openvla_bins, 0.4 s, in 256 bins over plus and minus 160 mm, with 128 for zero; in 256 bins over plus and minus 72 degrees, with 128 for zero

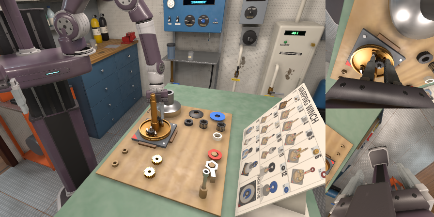R -430 15 483, 3 85 53, -87 29 -41, 94. L -21 37 838, 5 95 29, 100 -6 5, 26. Base. Camera 548, -3 -85 -53

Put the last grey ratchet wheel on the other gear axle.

128 128 128 128 128 128 255 128 128 128 128 128 128 111 128 128 128
